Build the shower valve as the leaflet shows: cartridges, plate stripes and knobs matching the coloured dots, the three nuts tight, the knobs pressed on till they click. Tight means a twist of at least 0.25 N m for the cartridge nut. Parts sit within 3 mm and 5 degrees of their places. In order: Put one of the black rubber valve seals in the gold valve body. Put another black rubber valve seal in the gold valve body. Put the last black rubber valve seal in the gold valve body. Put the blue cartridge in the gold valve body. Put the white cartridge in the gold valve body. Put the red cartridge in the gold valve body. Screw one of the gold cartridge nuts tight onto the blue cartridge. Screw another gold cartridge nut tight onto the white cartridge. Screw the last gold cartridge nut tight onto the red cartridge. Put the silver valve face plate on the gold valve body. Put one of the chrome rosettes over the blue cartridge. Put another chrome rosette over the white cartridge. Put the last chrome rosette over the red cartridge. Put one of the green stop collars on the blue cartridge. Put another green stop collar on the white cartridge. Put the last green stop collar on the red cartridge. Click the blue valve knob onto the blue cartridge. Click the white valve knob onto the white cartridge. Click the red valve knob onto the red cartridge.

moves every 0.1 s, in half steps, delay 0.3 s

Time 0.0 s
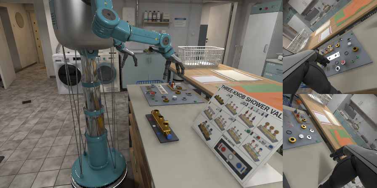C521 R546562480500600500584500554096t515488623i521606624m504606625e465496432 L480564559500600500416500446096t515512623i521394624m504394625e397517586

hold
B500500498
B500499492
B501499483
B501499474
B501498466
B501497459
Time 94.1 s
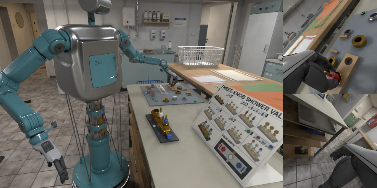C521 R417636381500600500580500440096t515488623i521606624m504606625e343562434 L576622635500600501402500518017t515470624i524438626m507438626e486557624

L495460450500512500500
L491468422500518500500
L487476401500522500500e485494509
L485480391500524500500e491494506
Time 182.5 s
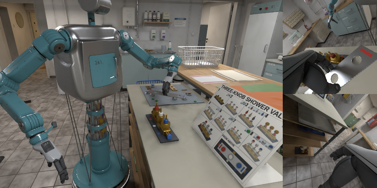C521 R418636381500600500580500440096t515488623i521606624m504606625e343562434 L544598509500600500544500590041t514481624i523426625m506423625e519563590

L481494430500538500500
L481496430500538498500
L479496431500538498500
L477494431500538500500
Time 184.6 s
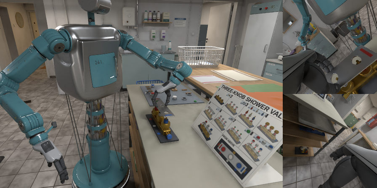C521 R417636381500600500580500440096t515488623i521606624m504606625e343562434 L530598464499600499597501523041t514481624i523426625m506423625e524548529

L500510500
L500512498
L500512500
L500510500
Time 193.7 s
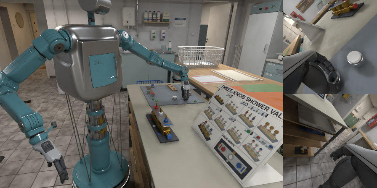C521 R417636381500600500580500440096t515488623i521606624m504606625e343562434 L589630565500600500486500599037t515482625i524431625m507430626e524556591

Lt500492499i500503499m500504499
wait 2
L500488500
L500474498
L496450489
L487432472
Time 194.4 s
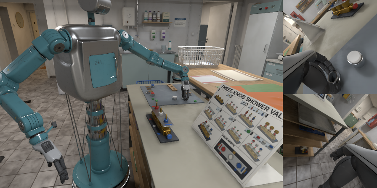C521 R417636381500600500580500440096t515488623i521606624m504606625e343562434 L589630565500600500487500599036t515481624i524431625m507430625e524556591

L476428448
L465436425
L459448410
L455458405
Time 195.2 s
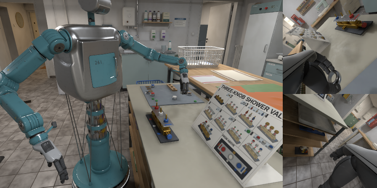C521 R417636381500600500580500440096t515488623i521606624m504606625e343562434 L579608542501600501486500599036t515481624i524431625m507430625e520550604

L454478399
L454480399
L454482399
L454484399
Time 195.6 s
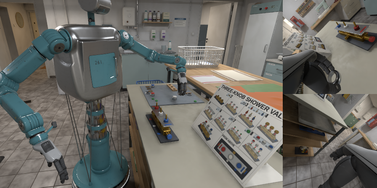C521 R417636381500600500580500440096t515488623i521606624m504606625e343562434 L570602521501600500486500599036t515481624i524431625m507430625e522552600

L454486399
L452486399
L452488399
L454490399
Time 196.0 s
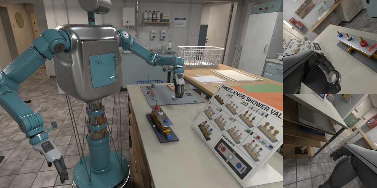C521 R417636381500600500580500440096t515488623i521606624m504606625e343562434 L560599499500600500486500599036t515481624i524431625m507430625e525557588

L454490399t501492499
L454490399
L452492399
L452496399
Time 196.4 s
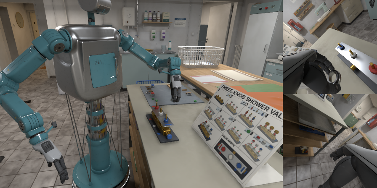C521 R417636381500600500580500440096t515488623i521606624m504606625e343562434 L550596477500600500486500599036t515481624i524431625m507430625e526561570

L456498407
L462498418
L472504440
L482512461
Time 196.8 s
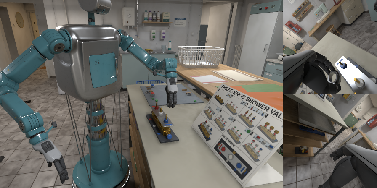C521 R417636381500600500580500440096t515488623i521606624m504606625e343562434 L540595456500600500486500599036t516481624i524431625m507430625e525562551

L493532483
L497548494
L500548502
L500536500
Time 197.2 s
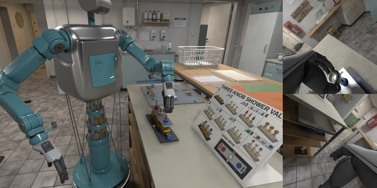C521 R417636381500600500580500440096t515488623i521606624m504606625e343562434 L535597444500600500486500599036t516481624i524431625m507430625e521561538

L500518500
L500506500
hold
hold
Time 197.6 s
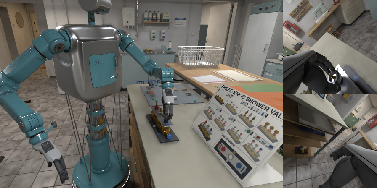C521 R417636381500600500580500440096t515488623i521606624m504606625e343562434 L535606444500600500486500599036t516481624i524431625m507430625e519564538

hold
L500502500
L502504498
L500508498
L500510500
L500512502
L500512500
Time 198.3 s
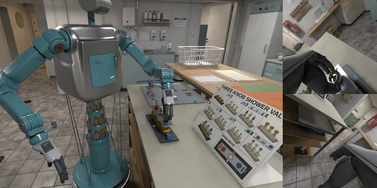C521 R417636381500600500580500440096t515488623i521606624m504606625e343562434 L535606444500600500486500599036t516481624i524431625m507430625e518564538

L500512500
L500512500
L500512500
L500512500
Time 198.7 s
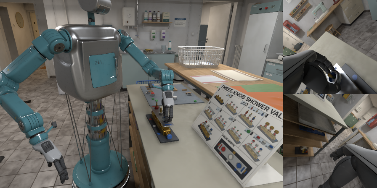C521 R417636381500600500580500440096t515488623i521606624m504606625e343562434 L535608444500600500486500599036t516481624i524431625m507430625e518565538

hold
L500500500
hold
hold
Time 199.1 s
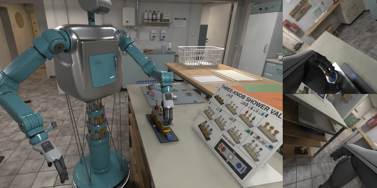C521 R417636381500600500580500440096t515488623i521606624m504606625e343562434 L535611444500600500486500599036t516481624i524431625m507430625e517565538

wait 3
Lt501493499i499503500
Lt501497500i499502500m500502500
L500498500t500501500i500500499m500499500
Li500499500
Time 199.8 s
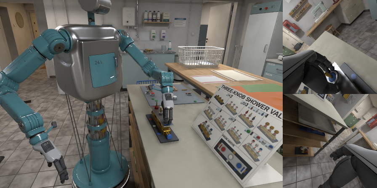C521 R417636381500600500580500440096t515488623i521606624m504606625e343562434 L535611444500600500486500599036t516481624i524431625m507430625e517565538

Lt500501500i500498500m500498500
Lt500502500i500497500m500498500
Lt500503500i500497500m500497500
Lt499505500i500492500m500492500
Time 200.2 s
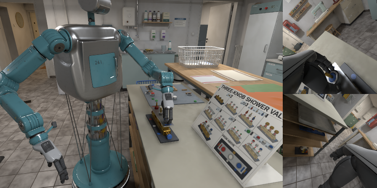C521 R417636381500600500580500440096t515488623i521606624m504606625e343562434 L535611444500600500486500599039t516483625i524429625m507429626e517565538

Lt499503500
Li500495500
hold
hold
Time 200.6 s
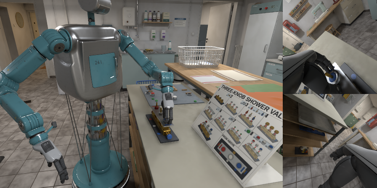C521 R417636381500600500580500440096t515488623i521606624m504606625e343562434 L535611444500600500486500599046t516486625i524425625m507425626e517565538

hold
hold
L500498500
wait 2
L500492500
L500484500
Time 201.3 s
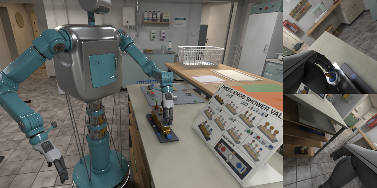C521 R417636381500600500580500440096t515488623i521606624m504606625e343562434 L535611444500600500486500599052t515487625i524420625m507420626e517565538

L500470500
L500456500500500502500
L500454500
L500464500
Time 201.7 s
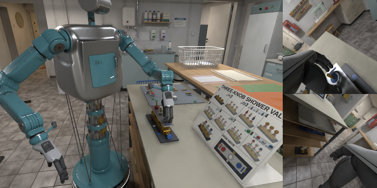C521 R417636381500600500580500440096t515488623i521606624m504606625e343562434 L535608444500600500486500599052t515487625i524420625m507420626e518565538

L500480500
L500492500
hold
hold
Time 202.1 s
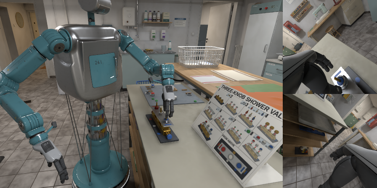C521 R417636381500600500580500440096t515488623i521606624m504606625e343562434 L535600444500600500486500599052t515487625i524420625m507420626e520563538

hold
Le491508496
Le475520488
Le464528482
Le460528481
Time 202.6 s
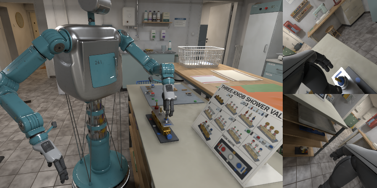C521 R417636381500600500580500440096t515488623i521606624m504606625e343562434 L535599444500600500486500599052t515487625i524420625m507420626e520562538

Le459526477
Le461522477
hold
hold
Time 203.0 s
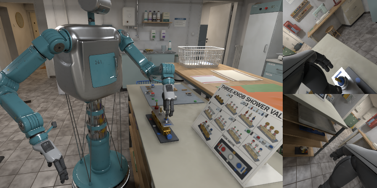C521 R417636381500600500580500440096t515488623i521606624m504606625e343562434 L535599444499600500486500599052t515487625i524420625m507420626e513567535

hold
L502490502i500499500m500499500
L503482506
L514484522i500499500
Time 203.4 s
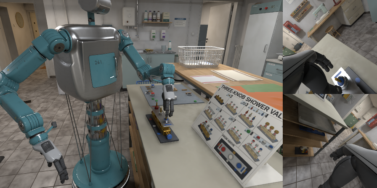C521 R417636381500600500580500440096t515488623i521606624m504606625e343562434 L535599444499600500486500599052t515487625i524420625m507420626e508570532

L524492542
L537498566
L547498585
L549500599
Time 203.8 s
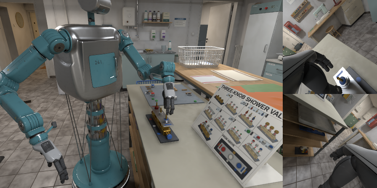C521 R417636381500600500580500440096t515488623i521606624m504606625e343562434 L537597446500600500486500599053t515487625i524419625m507419626e510570533

L546502603
L542502606
L539502607
L533504608
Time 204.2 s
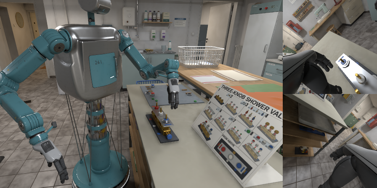C521 R417636381500600500580500440096t515488623i521606624m504606625e343562434 L545596463500600500486500599053t515487625i524419625m507419626e513572547

L529506611
L523506612
L517506613
L509506612
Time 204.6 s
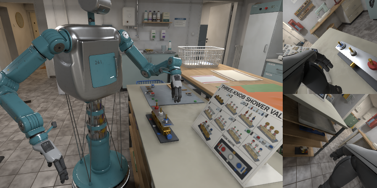C521 R417636381500600500580500440096t515488623i521606624m504606625e343562434 L553597486500600500486500599053t515487625i524419625m507419626e515574565

L503508613
L495510613
L489510612
L482510611502500500500
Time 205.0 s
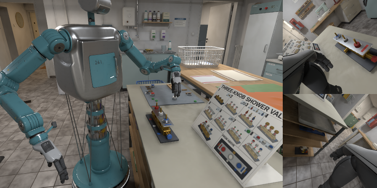C521 R417636381500600500580500440096t515488623i521606624m504606625e343562434 L557598510500600500486500599053t515487625i524419625m507419626e512572584

L476512610
L468512608e431490566
L461514607e425494555
L457516604e417494546
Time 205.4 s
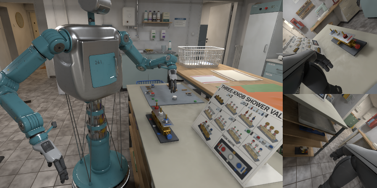C521 R417636381500600500580500440096t515488623i521606624m504606625e343562434 L555600533500600500486500599053t515487625i524419625m507419626e503569603

L450518601
L445518598
L441520597
L436524594
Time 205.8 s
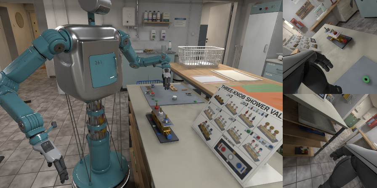C521 R417636381500600500580500440096t515488623i521606624m504606625e343562434 L547603556501600500486500599053t515487625i524419625m507419626e487567616

L432526590
L429530585
L430534580
L436542569
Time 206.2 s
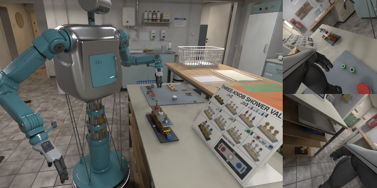C521 R417636381500600500580500440096t515488623i521606624m504606625e343562434 L535606577501600500486500599053t515487625i524419625m507419626e467565622

L445546555
L468542533
L487532515
L498518502
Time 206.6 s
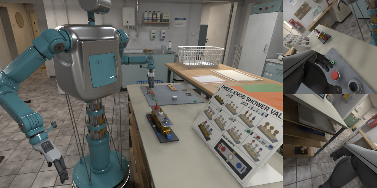C521 R417636381500600500580500440096t515488623i521606624m504606625e343562434 L520613593501600500486500599053t515487625i524419625m507419626e450562622

L500506500
hold
hold
L502508500
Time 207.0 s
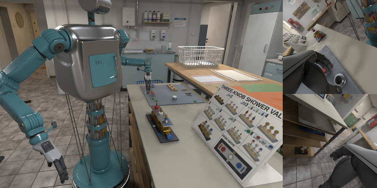C521 R417636381500600500580500440096t515488623i521606624m504606625e343562434 L516620598500600500486500599053t515487625i524419625m507419626e446562621

L504520497
L504534497
L504542497
L502534498
L502522500
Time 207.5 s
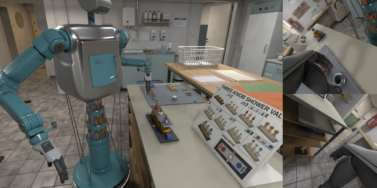C521 R417636381500600500580500440096t515488623i521606624m504606625e343562434 L516622598500600500486500599053t515487625i524419625m507419626e447563620

L500512500
hold
hold
L500502500500500500500
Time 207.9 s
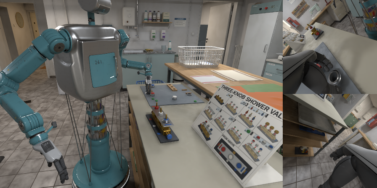C521 R417636381500600500580500440096t515488623i521606624m504606625e343562434 L517629597500600500486500599053t515487625i524419625m507419626e449566618

Lt500497500i500503500m500503500
L500500500t500495500i500505500m500505500
Li500505500
Lt500495500i500505500m500505500
L500502500t500495500i500505500m500505500
L500502500i500505500m500505500
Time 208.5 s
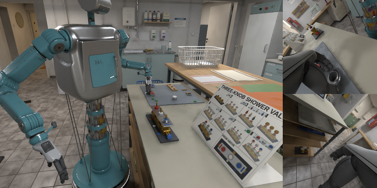C521 R417636381500600500580500440096t515488623i521606624m504606625e343562434 L517630597500600500486500599049t515485625i524422625m507421625e449566618

Lt500495500i500504500m500505500
Lt500494500i500505500m500505500
L500500500t500499499i500499500m500505500
Lt500495499i500501500m500501499
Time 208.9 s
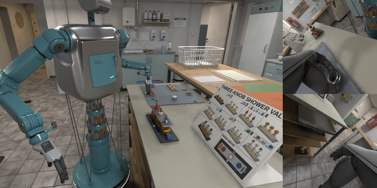C521 R417636381500600500580500440096t515488623i521606624m504606625e343562434 L517630597500600500486500599039t515482625i524428625m507428625e449566618

L500502500t501491498i499503499m500502498
Lm500502499
Lt500494499i500502499
hold
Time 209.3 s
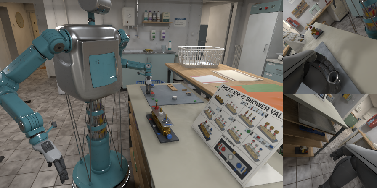C521 R417636381500600500580500440096t515488623i521606624m504606625e343562434 L517630597500600500486500599037t515482625i524429625m507431626e449566618

Li500503500
hold
L500502500
hold
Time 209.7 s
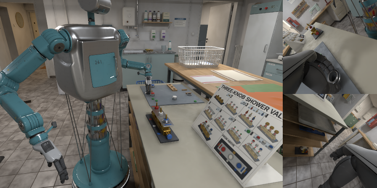C521 R417636381500600500580500440096t515488623i521606624m504606625e343562434 L516630597500600500486500599036t515480624i524429625m507430625e449566618

hold
Lt500493499m500503499
Li499503499
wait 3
L500488500
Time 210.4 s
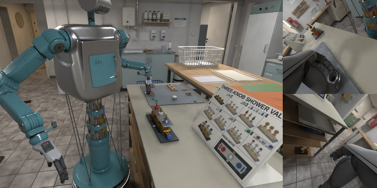C521 R417636381500600500580500440096t515488623i521606624m504606625e343562434 L516630597500600500486500599036t515481624i524429625m507430625e449566618

L502472498
L505448485500502500500
L512430467
L523428441500506500500
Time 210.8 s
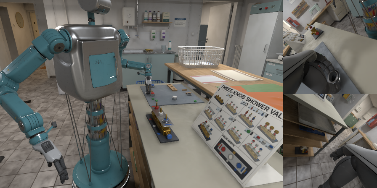C521 R417636381500600500580500440096t515488623i521606624m504606625e343562434 L516630597500600500486500599036t515481624i524429625m507430625e448566618

L529438419498508500500
L533450406498510500500
L534458400498510500500
L531464396500510500500
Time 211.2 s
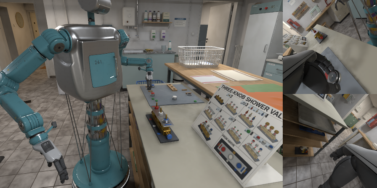C521 R417636381500600500580500440096t515488623i521606624m504606625e343562434 L519616590500600501488499599036t515480624i524429625m507430625e450563621

L529468393500510500500
L526474391498508500500
L524476392498508498500e585520468
L520478390498510498500e586518459
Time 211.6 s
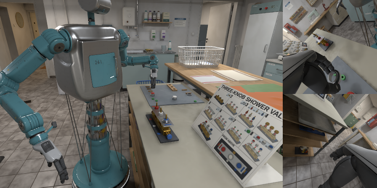C521 R417636381500600500580500440096t515488623i521606624m504606625e343562434 L526607570500600501496499600036t515480624i524429625m507430625e464565621

L518480389498510500500e589516453
L516482389498510500500e586516441
L513484388498510498500e580518428
L509484386498510498500e572520417
